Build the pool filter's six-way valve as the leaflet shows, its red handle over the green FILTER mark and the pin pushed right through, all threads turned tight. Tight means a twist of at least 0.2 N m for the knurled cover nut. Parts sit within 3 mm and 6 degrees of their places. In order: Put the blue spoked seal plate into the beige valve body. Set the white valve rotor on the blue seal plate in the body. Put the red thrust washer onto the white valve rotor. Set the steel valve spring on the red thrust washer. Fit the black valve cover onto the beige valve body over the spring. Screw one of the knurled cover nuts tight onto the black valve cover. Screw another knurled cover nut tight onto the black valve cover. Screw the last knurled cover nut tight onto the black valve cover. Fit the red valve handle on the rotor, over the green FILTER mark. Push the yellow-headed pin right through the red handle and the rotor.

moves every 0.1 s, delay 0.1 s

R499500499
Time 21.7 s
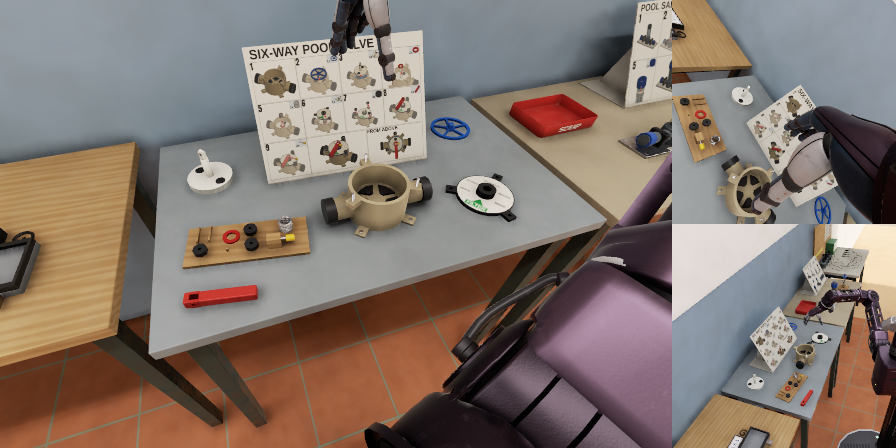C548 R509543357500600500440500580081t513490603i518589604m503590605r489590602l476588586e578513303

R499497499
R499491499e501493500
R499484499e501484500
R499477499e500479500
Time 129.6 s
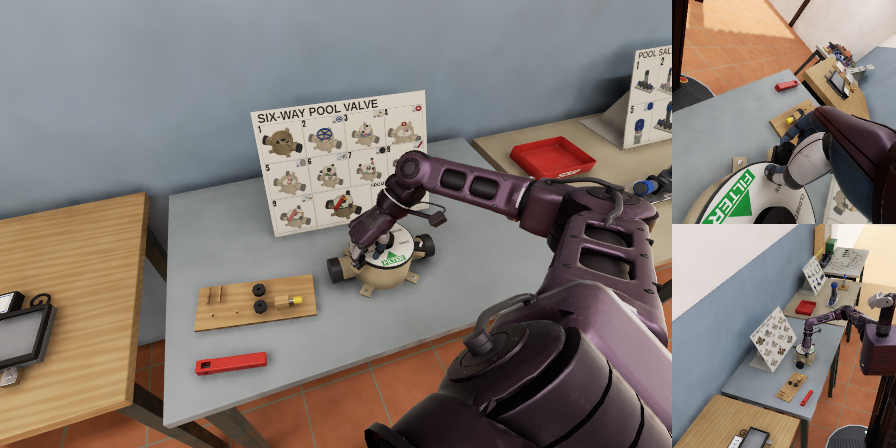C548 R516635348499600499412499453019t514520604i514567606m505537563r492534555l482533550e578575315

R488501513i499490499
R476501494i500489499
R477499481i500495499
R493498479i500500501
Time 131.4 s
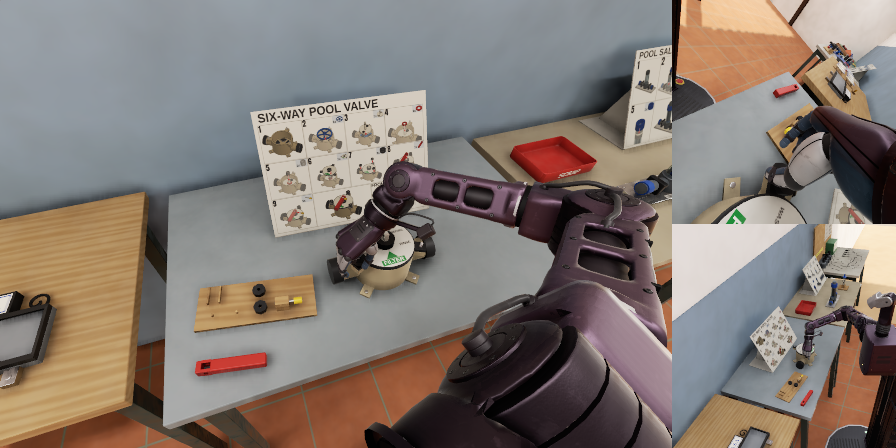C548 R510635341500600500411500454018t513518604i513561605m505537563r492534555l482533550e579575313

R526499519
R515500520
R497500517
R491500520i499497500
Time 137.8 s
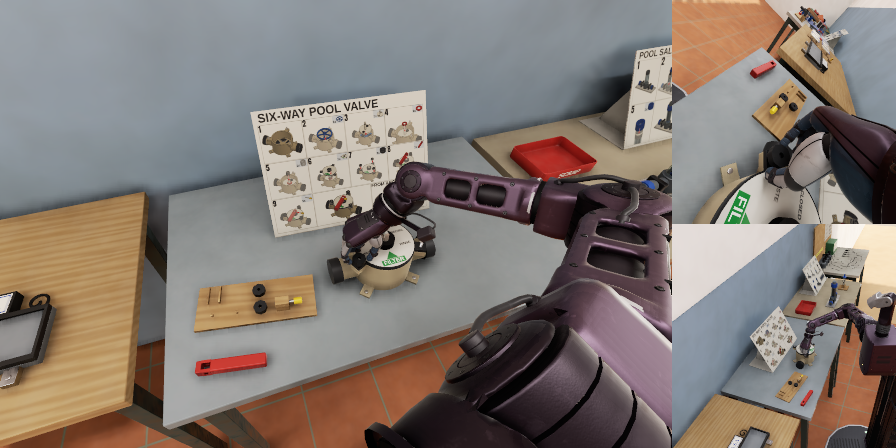C548 R512635347500600500402500481018t513518604i513560605m505537563r492534555l482533550e581572312

hold
Rt500504500i500497500
Rt500499500
Rt500501500i499500500
Rt501514496i501488497m500500498r500500499l500500499
Rt503527490i504475491m500500497r500500498l500500498
Rt504534483i506468484
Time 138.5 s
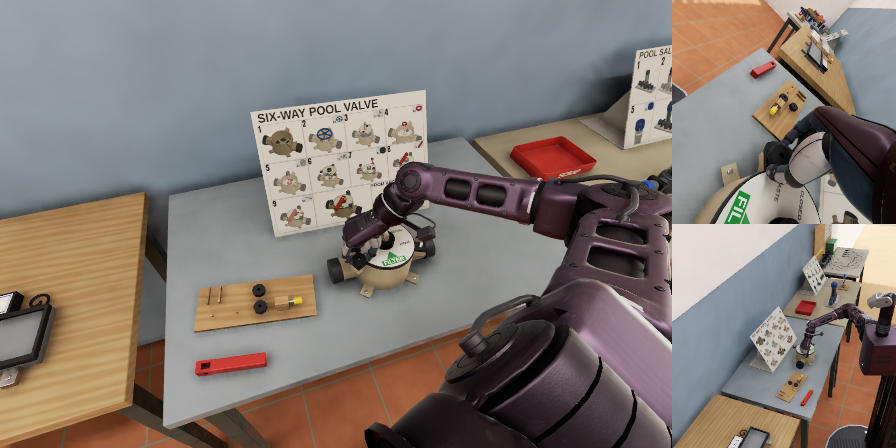C548 R512635347500600500402500480013t513522605i513558605m505537563r492534555l482533550e581572312

Rt504533484m500500497r500500497l501500498
R499499498t504533484i502468483m500500497l501500498
Rr500500498
Rm500500497r500500498l500500498
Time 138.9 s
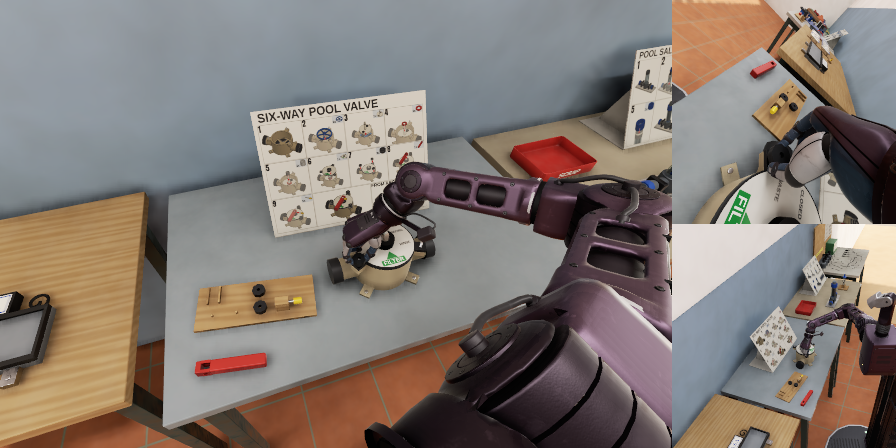C548 R512635347500600500402500480009t512525604i514556605m505537559r492534552l483533548e581572312

Ri506469484r500500498l500500498
hold
R499499500500508500500m500500498r500500498l500500498
R499499500500522500500
R500500500500531499500
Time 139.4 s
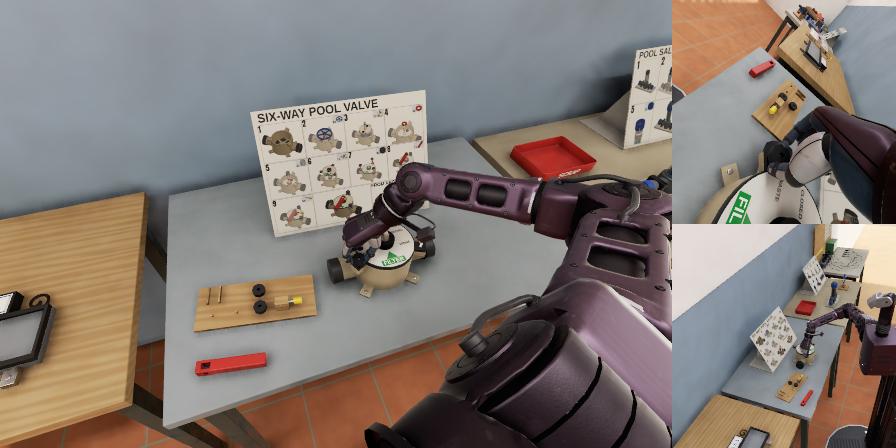C548 R512635347500600500401500485009t512525604i513555605m505537555r492533550l482533545e582571312

R500500501501534499500t508533483m500501498r499501499l500501499
R500499501501534500500
R500499501500532501500
R500499501500531500500t514533484r500501499l500501499
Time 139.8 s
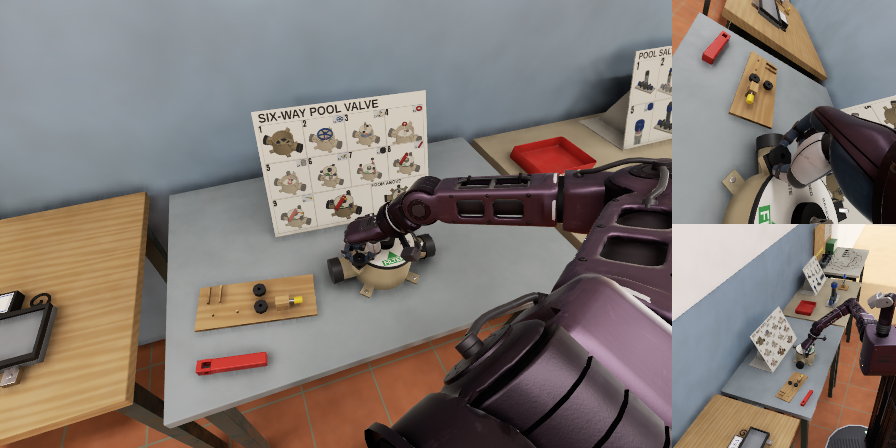C548 R512636347501600500406501533009t506526603i514555605m505538553r492534548l482534544e586562311

R500499502500533499500
R501499502501532500500t518532484r500501499
R501499502502525500500
R502499502501517499500t520533483i504470485r500501500
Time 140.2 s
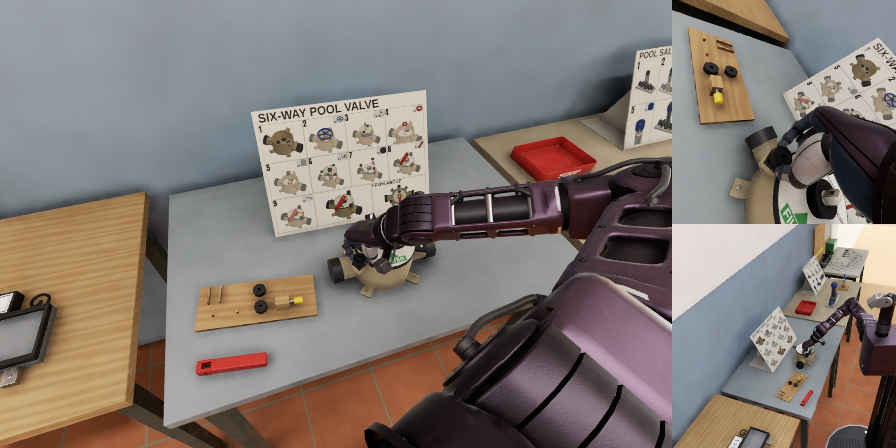C548 R512636346500600499430501571008t503526603i515554604m505538552r492535547l482535543e586563310

R502499502501514499500
R502499502501514499500t521534482
R502499502501513499500
R500500499500495500500t523534481
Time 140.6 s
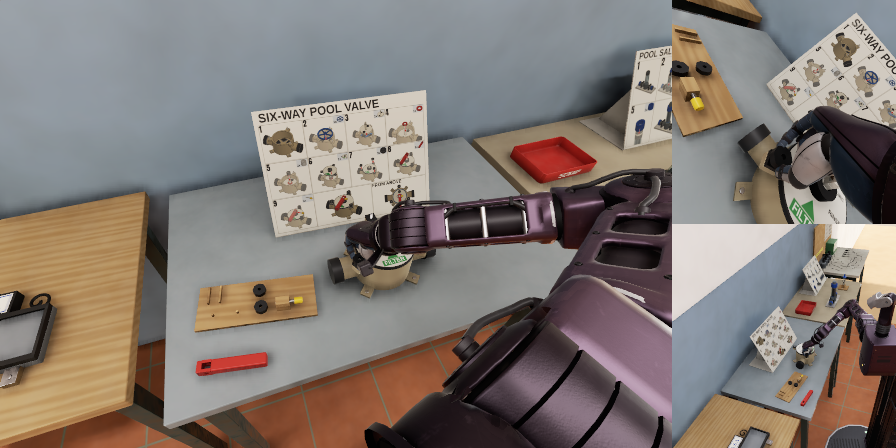C548 R512636347499600500446500584008t503526603i515554604m505538552r492536547l482535543e586566310

hold
hold
hold
hold
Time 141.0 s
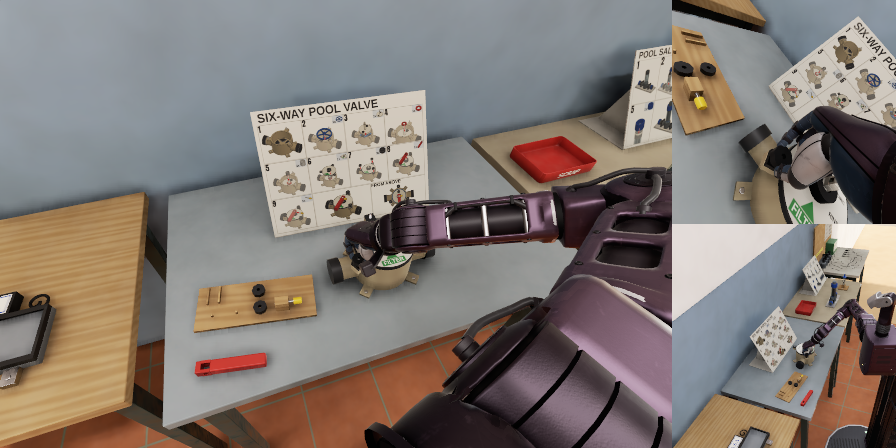C548 R511636346499600500442500581008t504525603i515554605m505538552r492536547l482535543e585565310

R501498501500502499500t513519494i501483494
R502497502501502498500t500501500i500500501
R502497502t500498500i500502500
R502497501t500496500i499504500
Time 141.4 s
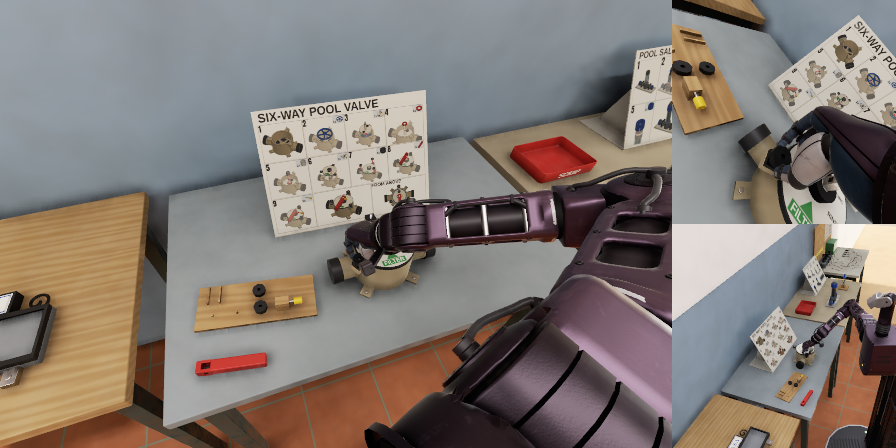C548 R512635347500600500442500582009t504525603i516555605m505538552r492536547l482535543e586565310

Rt503489500i499508500m500499502r500500501l500500501
Rt506490501i498509500m500500505r500499504l500499504
Rt507493501m500500506r500499503
Rt505499501i498501500m500500505r500499505l500499502
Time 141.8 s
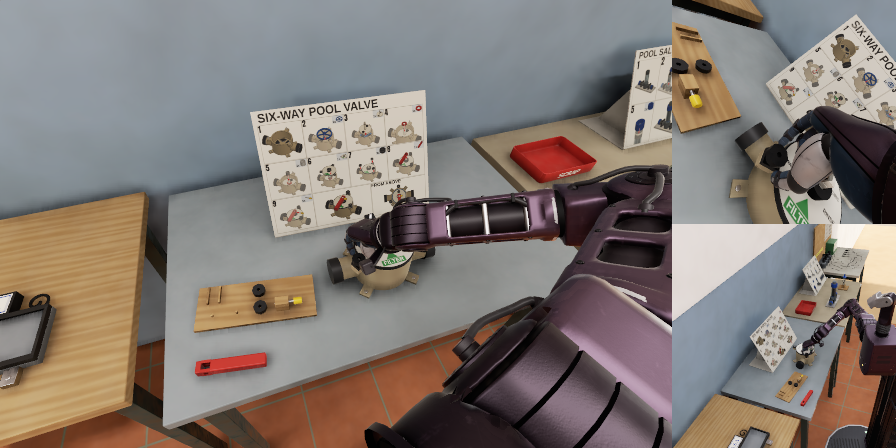C548 R512635347501600500443500582022t506516604i514563606m506537554r492536548l482534544e585565310

R499499500t503501501i499498500m500500504l501498503
Rt502501500m500499504r500500503l501499503
R498495500r500500502
R497486499500499500500
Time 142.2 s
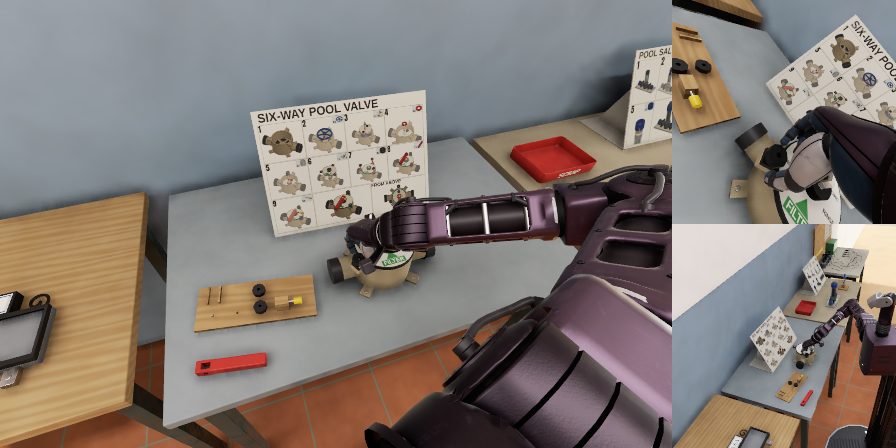C548 R512635347501600500443500582023t512515605i513564605m505537560r492534553l482532548e585565310

R489482498500495500500r500500501l500500501
R476485496500490500500r500499501
R466494496500486500500
R461504496500484500500
